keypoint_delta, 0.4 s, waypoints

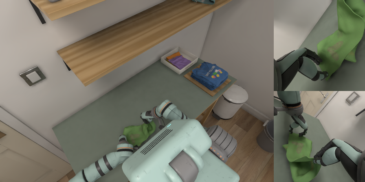R -2 814 415, -3 100 1, -94 -4 34, 0, tips 11 30 105, 16 39 104, 4 40 105. L -131 915 327, -1 100 1, 37 2 -93, 32, tips 12 -16 104, 18 -61 105, 3 -61 105. Base. Camera 1720, -5 78 62, 100 7 0

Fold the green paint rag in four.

R500500500t503517494i500492496m500496498 L498511502500500500500501499t500499501i500500500m500499500 B500500500
